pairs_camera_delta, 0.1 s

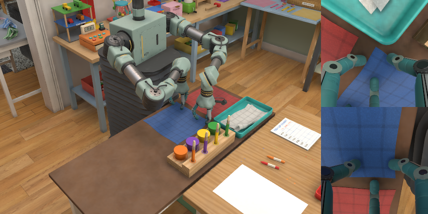R 106 -18 1720, 0 81 58, -23 -57 79, 48, tips 0 -36 147, 31 18 147, -21 12 147. L 225 59 1613, 0 81 58, 29 56 -78, 45, tips 0 32 147, 21 -13 146, -30 -18 146. Base. Camera 1009, -1 -81 -59

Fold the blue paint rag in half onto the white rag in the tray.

R: position x=+0 y=+4 z=+3 rotation rx=+0.1 ry=+0.2 rz=-0.3 grip=-3 thumb thumb_x=+0 thumb_y=+1 thumb_z=+0 index index_x=+0 index_y=+0 index_z=+1 middle middle_x=+4 middle_y=-2 middle_z=+0 | L: position x=+1 y=+3 z=+2 rotation rx=+0.1 ry=+0.3 rz=-0.3 grip=-2 thumb thumb_x=+0 thumb_y=-1 thumb_z=+0 index index_x=-3 index_y=+2 index_z=+0 middle middle_x=-1 middle_y=+0 middle_z=+0 | base forward=+0 left=+0 turn_left=+0.0
